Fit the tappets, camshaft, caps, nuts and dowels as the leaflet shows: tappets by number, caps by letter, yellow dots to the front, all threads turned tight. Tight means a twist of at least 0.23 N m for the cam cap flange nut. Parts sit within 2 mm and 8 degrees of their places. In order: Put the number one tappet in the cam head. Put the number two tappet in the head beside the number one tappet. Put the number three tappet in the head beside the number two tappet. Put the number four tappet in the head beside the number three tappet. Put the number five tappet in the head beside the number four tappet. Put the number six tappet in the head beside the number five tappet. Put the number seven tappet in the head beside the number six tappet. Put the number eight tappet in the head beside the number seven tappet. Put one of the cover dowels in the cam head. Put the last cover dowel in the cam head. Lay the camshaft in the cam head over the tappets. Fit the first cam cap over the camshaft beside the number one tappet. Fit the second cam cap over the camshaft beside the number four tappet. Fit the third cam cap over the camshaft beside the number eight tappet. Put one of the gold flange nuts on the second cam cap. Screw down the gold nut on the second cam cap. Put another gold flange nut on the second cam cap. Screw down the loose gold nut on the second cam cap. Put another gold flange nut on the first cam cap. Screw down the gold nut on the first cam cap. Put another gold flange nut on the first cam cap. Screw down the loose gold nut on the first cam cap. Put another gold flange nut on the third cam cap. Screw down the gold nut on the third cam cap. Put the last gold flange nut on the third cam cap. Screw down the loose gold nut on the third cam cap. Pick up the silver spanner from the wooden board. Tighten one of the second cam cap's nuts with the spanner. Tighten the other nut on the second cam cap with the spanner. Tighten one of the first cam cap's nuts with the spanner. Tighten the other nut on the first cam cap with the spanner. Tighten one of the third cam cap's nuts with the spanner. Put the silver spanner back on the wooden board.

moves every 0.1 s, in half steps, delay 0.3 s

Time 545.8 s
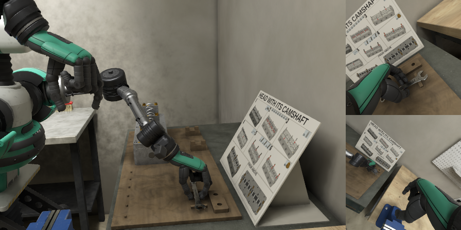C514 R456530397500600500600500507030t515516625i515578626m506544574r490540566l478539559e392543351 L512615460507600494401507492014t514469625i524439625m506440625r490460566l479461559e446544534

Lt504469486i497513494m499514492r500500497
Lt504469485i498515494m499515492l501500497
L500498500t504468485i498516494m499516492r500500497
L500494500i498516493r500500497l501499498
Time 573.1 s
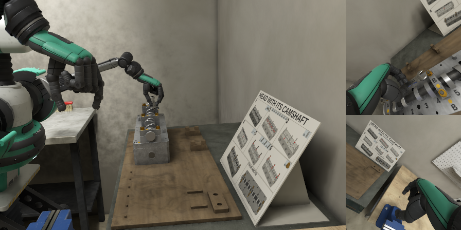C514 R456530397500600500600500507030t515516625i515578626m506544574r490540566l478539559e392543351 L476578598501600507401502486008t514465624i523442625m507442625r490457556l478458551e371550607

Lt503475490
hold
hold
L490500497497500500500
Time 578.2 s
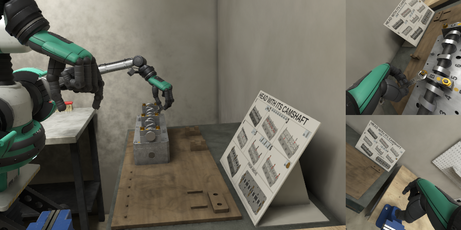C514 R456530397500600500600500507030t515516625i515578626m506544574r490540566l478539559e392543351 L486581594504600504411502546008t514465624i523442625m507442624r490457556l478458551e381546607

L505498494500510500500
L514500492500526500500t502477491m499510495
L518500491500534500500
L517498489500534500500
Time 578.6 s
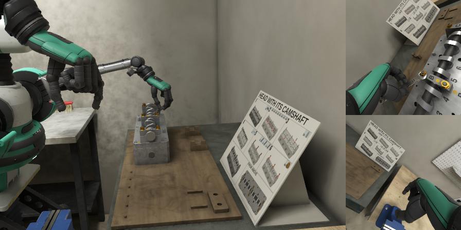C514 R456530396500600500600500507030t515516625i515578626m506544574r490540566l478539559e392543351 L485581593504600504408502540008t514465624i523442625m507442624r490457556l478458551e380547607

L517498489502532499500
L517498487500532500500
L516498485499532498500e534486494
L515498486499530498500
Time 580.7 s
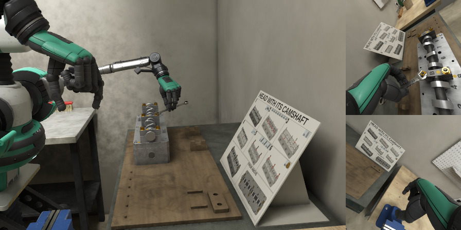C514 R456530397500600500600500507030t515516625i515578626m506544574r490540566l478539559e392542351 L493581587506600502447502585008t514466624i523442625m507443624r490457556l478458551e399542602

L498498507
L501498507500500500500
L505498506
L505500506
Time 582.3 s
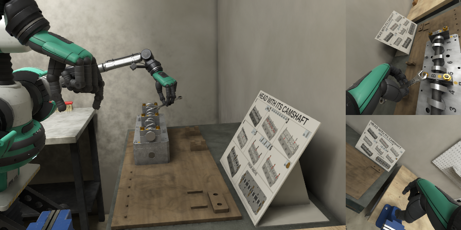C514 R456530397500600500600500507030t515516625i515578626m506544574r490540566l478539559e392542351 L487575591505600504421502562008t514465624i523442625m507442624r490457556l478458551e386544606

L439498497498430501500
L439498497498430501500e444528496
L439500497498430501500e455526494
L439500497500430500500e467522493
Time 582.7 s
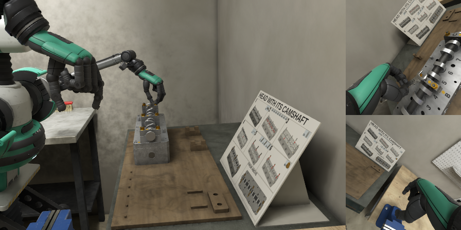C514 R456530397500600500600500507030t515516625i515578626m506544574r490540566l478539559e392542351 L475573591503600505402502518008t514465624i523442625m507442624r490457556l478458551e370549607

L439498497500430500500e474514492
L438504495500430503500
L439510497500432503500
L445520497500438503500
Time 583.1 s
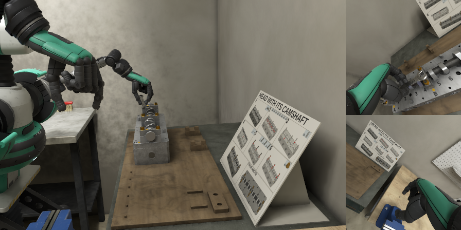C514 R456530397500600500600500507030t515516625i515578626m506544574r490540566l478539559e393543351 L462574590501600506405503470008t514465624i523442625m507442624r490457556l478458551e362554606

L456524499500448503500
L466524499500462503500
L480522500500478503500
L492516499500490503500
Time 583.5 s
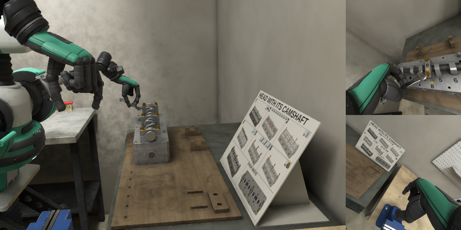C514 R456530396500600500600500507030t515516625i515578626m506544574r490540566l478539559e392543351 L451577590499600505426503432008t514465624i523442625m507442624r490457556l478458551e359555606

L497508500
hold
L500500500
hold
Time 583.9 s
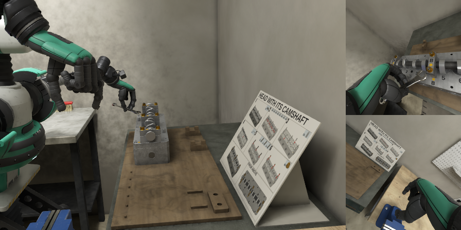C514 R456530397500600500600500507030t515516625i515578626m506544574r490540566l478539559e392543351 L448580590498600505434502425008t514465624i523442625m507442624r490457556l478458551e359554606

hold
L505502494501496502500
L509506488501492502500
L510504487
L508500494
L506498498
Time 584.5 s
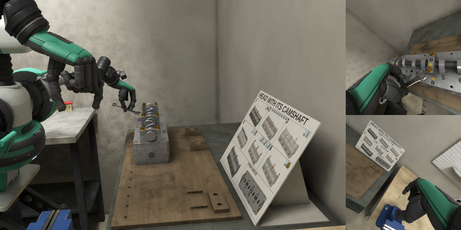C514 R456530397500600500600500507030t515516625i515578626m506544574r490540566l478539559e392543351 L449580589497600505435502424008t514465624i523442625m507442624r490457556l478458551e361553606

L504500502
L504500502
L504498505500502500500
L502498503
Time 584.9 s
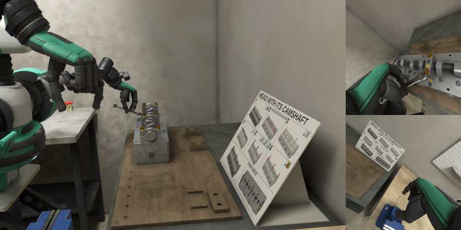C514 R456530397500600500600500507030t515516625i515578626m506544574r490540566l478539559e392543351 L450581588496600505436502423008t514465624i523442625m507442624r490457556l478458551e363553606

L502498503500502500500
hold
hold
hold
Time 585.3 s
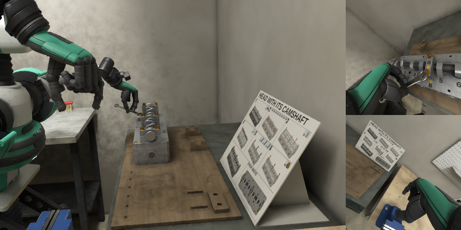C514 R456530397500600500600500507030t515516625i515578626m506544574r490540566l478539559e392543351 L451581588496600505436502423008t514465624i523442625m507442624r490457556l478458551e363553606

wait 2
L504500505500512500500
L507500509500522500500
L511498511500528500500
L511498511500528500500e481514495
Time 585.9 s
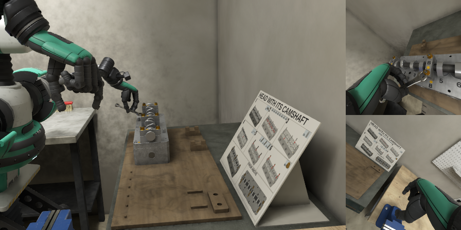C514 R456530397500600500600500507030t515516625i515578626m506544574r490540566l478539559e392543351 L451581588496600505435502424008t514465624i523442625m507442624r490457556l478458551e362553606

L513500510500528500500e485514497
L515498509499526498500
L515500509499526498500
L513498507500524500500
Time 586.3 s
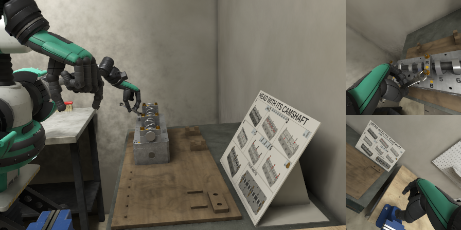C514 R456530397500600500600500507030t515516625i515578626m506544574r490540566l478539559e392543351 L453581591497600506421501438008t514465624i523442625m507442624r490457556l478458551e359555606

L509500505500520500500
L507500502502514499500
L503500500500508500500
L502498499500504500500
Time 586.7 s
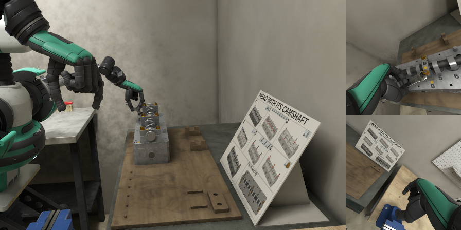C514 R456530397500600500600500507030t515516625i515578626m506544574r490540566l478539559e392543351 L456581592498600506412501453008t514465624i523442625m507442624r490457556l478458551e358556605

L502498499499502498500
hold
hold
hold
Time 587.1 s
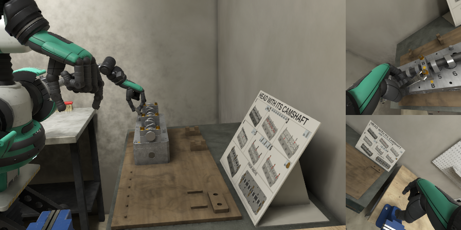C514 R456530397500600500600500507030t515516625i515578626m506544574r490540566l478539559e392543351 L457581592499600506409501458008t514465624i523442625m507442624r490457556l478458551e357556605

L502498499500504500500
L506498498500506500500
L509498498500512500500
L510500500500516500500
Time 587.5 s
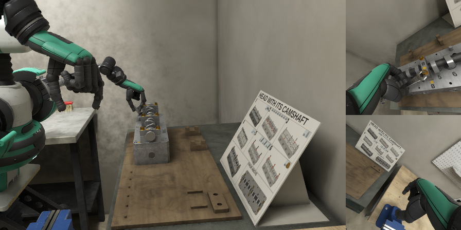C514 R456530397500600500600500507030t515516625i515578626m506544574r490540566l478539559e392543351 L457581592499600506409502459008t514465624i523442625m507442624r490457556l478458551e357556605

L510500503500520500500
L511500504500520500500
L508498501500516500500
L506498501502510499500
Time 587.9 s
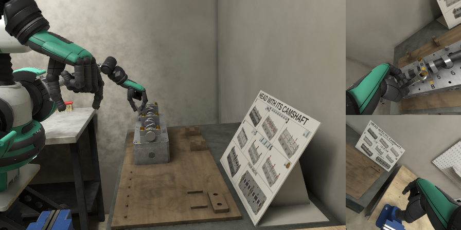C514 R456530397500600500600500507030t515516625i515578626m506544574r490540566l478539559e392543351 L459581593500600506405502469008t514465624i523442625m507442624r490457556l478458551e357556605

hold
hold
hold
L496498498500492500500
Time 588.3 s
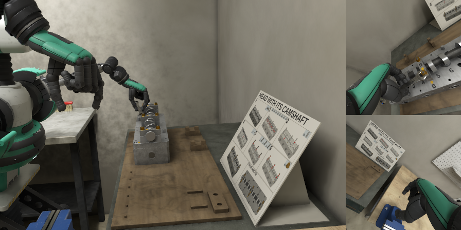C514 R456530397500600500600500507030t515516625i515578626m506544574r490540566l478539559e392543351 L461581593501600507403502476008t514465624i523442625m507442624r490457556l478458551e357555605

L493500498500486500500
L495500494500486500500
L501500494500496500500
L509498498500512500500t503478492i499510496
L515498503500524500500
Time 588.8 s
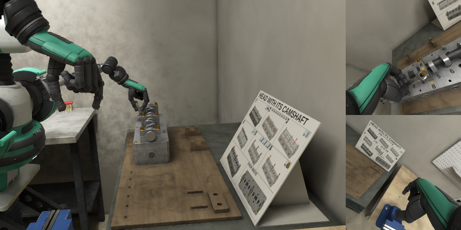C514 R456530397500600500600500507030t515516625i515578626m506544574r490540566l478539559e392543351 L460581592500600507405502469008t514465624i523442625m507442624r490457556l478458551e357555605

L516498505500530500500
L518498504500532500500
L520498502500532500500i499509497e511504501
L521498501500532500500
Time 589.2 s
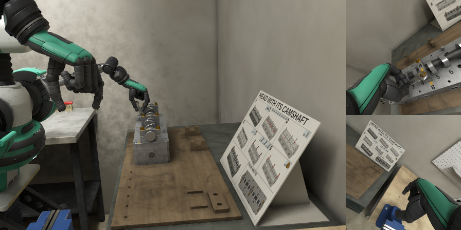C514 R456530397500600500600500507030t515516625i515578626m506544574r490540566l478539559e392543351 L462581593501600507402502482008t514466624i523442625m507442624r490457556l478458551e358555605

L521500501499532498500
L520500500499532498500
L519498498500532500500t503479492i498507497
L518498497500528500500
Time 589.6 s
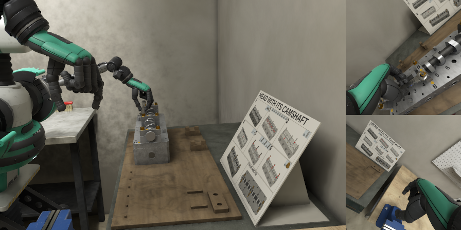C514 R456530397500600500600500507030t515516625i515578626m506544574r490540566l478539559e392543351 L466581593502600506400502505008t514466624i524442625m507442624r490457556l478458551e361555606

L513500497500518500500t503479493m499508497
Lt503479492
hold
hold
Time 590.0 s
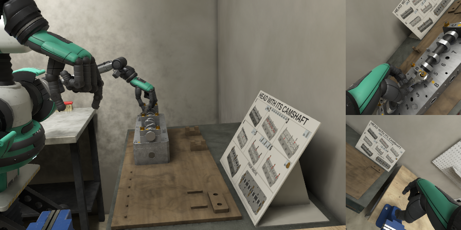C514 R456530397500600500600500507030t515516625i515578626m506544574r490540566l478539559e392543351 L469581593503600506403501523009t515466625i523442624m506443624r490457556l478458551e364553607

L508498497499508498500
L512498496499516498500
L510498497500514500500
hold
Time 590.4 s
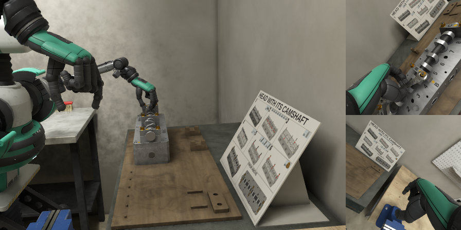C514 R456530397500600500600500507030t515516625i515578626m506544574r490540566l478539559e392543351 L469581593503600506403502524009t515466625i523443624m506443625r490457556l478458551e364553607

hold
L500498500500492500500
L496500501499486498500
L491500502499484498500
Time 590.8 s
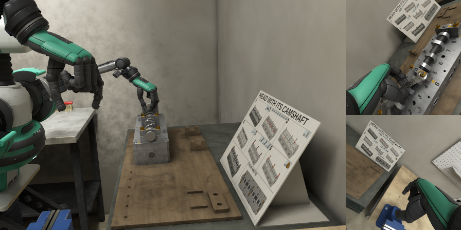C514 R456530397500600500600500507030t515516625i515578626m506544574r490540566l478539559e392543351 L470581592504600505405502532009t515467625i523443624m506443625r490457556l478458551e366552607

L491498502500486500500
L492498503
L496500505500500500500t502478492i499508497m499510495
L501500507
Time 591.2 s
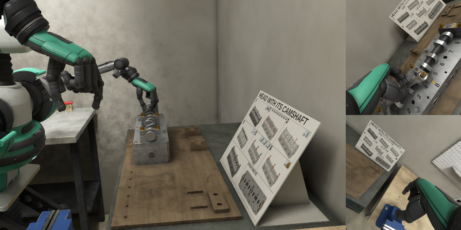C514 R456530396500600500600500507030t515516625i515578626m506544574r490540566l478539559e392543351 L469581593504600505403503524009t515466624i523442624m506442625r490457556l478458551e364553606

L502498509500502500500
L501498507
L499498508
L499498508
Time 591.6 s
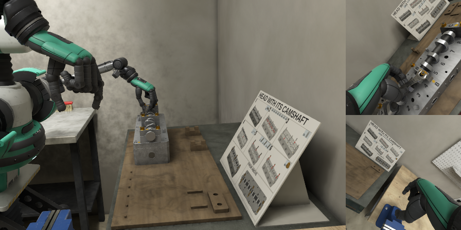C514 R456530397500600500600500507030t515516625i515578626m506544574r490540566l478539559e392543351 L469581594504600505403502523008t514465624i524442625m505442625r490457556l478458551e363553606

L499498511500498500500
L497492510500494500500
L492484509500486500500
L484480512500472500500
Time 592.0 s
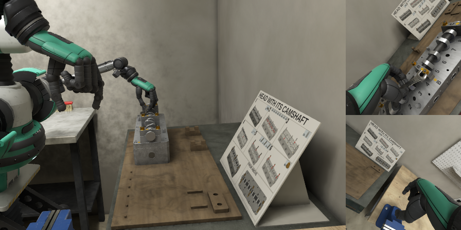C514 R456530397500600500600500507030t515516625i515578626m506544574r490540566l478539559e392543351 L469581596504600505403502523008t514465624i524442625m505442625r490457556l478458551e363553606

L476484521497460500500
L468492530497446500500e471518492
L463498534497436500500e474520492
L461500535496430498500
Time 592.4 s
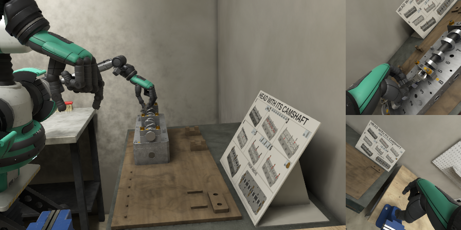C514 R456530397500600500600500507030t515516625i515578626m506544574r490540566l478539559e392543351 L467578598503600505400502510008t514465624i524442625m505442625r490457556l478458551e360554606

L461502535496428498500
L461502535496430498500
L461502535499430498500
L463500537499430498500
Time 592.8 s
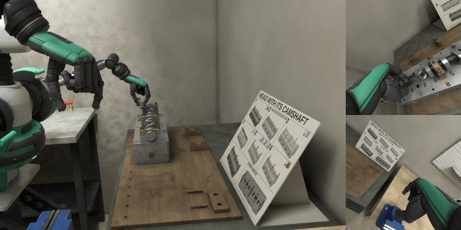C514 R456530397500600500600500507030t515516625i515578626m506544574r490540566l478539559e392543351 L459578605502600503406503466008t514465624i524442625m505442625r490457556l478458551e355557604

L460500536499428498500e503500500
L461500535499428498500e505500504
L461502535500430497500e512498503
L463506534500432497500
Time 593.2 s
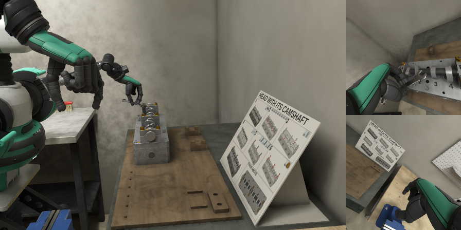C514 R456530397500600500600500507030t515516625i515578626m506544574r490540566l478539559e392543351 L452578612503600502434504425008t514465624i524442625m505442625r490457556l478458551e353557604

L465506533500436497500
L471510525500448500500
L479514519500462500500
L489516511500476500500
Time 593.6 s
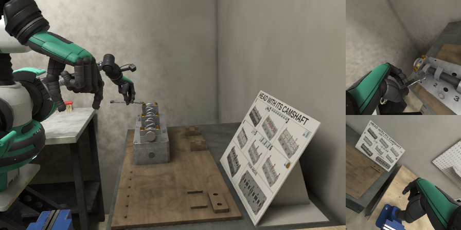C514 R456530397500600500600500507030t515516625i515578626m506544574r490540566l478539559e392543351 L443579620505600504482504402008t514465624i524442625m505442625r490457556l478458551e355556604

L494512505
L498506501501496502500
hold
L500500500
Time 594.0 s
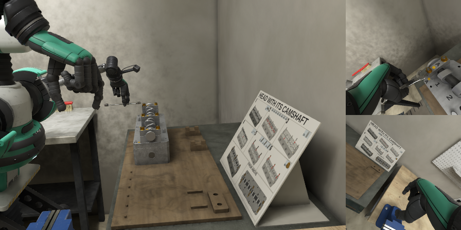C514 R456530397500600500600500507030t515516625i515578626m506544574r490540566l478539559e392543351 L440582623505600504501504400008t514465624i524442625m505442625r490457556l478458551e356556605

hold
hold
L508502497499502506500
L516502495499502511500
L516502495
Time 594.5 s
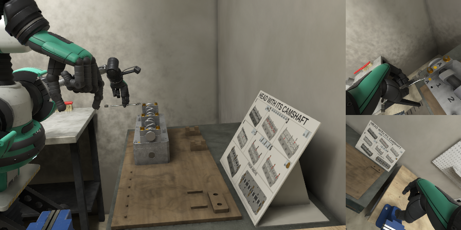C514 R456530397500600500600500507030t515516625i515578626m506544574r490540566l478539559e392543351 L440582623504600505502505400008t514465624i524442625m505442625r490457556l478458551e356555605

L512500499t502479493i498509497
L504500502
L501498504
L499498506
